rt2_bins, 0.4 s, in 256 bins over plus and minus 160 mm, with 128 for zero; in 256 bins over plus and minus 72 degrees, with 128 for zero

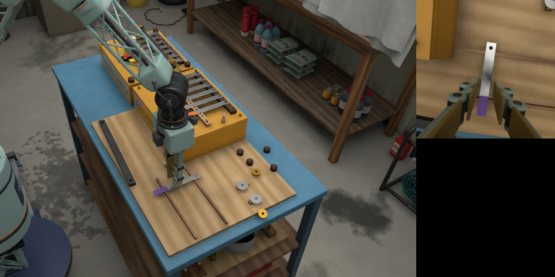R 600 -404 70, 0 0 -100, 0 -100 0, 31. Base. Camera 206 -1215 1072, 39 62 -68, 86 -51 3

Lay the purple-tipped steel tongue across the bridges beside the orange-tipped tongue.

0 128 128 107 128 128 128 210 128 128 128
